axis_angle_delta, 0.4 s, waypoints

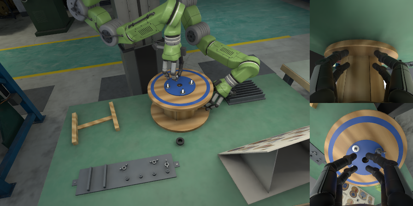R 330 -21 222, 1 1 -100, -61 80 0, 20, tips 18 -18 147, 18 18 147, -18 18 147, -18 -18 147. L 386 116 44, -27 -64 -72, 92 -39 0, 60, tips 19 38 147, 18 -38 147, -18 -38 147, -18 38 147. Base. Camera 887 -326 660, -68 25 -68, 42 90 -9

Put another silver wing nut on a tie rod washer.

right position: 8.6 -7.9 -2.2; rotation: -0.03 0.00 1.00 14.7; gripper: 1.8; thumb: 0.0 0.1 0.0; index: 0.0 -0.1 0.0; middle: 0.0 -0.1 0.0; ring: 0.0 0.1 0.0
left position: -0.2 0.0 -0.6; rotation: -0.03 0.96 -0.27 0.2; gripper: 4.5; thumb: 0.1 -0.1 0.1; index: 0.0 0.3 0.0
base: 0.0 0.0 0.0
